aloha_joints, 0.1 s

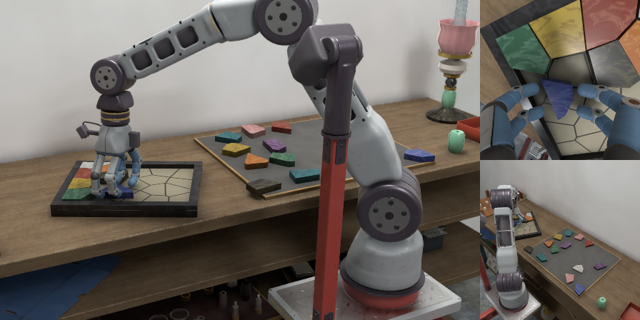R joints -51 26 93 5 61 92, 658 460 30, -6 6 -100, 72 -69 -8, 54, tips 19 -38 140, 18 33 132, -18 33 133, -18 -32 133. Torso joints 176. Camera -588 785 620, 83 -41 -38, -44 -90 1
[-0.899, 0.445, 1.615, 0.094, 1.073, 1.612, 0.43, 0.019, -0.038, 0.140, 0.018, 0.033, 0.132, -0.018, 0.033, 0.133, -0.018, -0.032, 0.133, 0.176]

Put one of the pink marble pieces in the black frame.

[-0.882, 0.434, 1.629, 0.171, 1.051, 1.666, 0.42, 0.019, -0.036, 0.136, 0.018, 0.033, 0.132, -0.018, 0.033, 0.133, -0.018, -0.033, 0.133, 0.176]
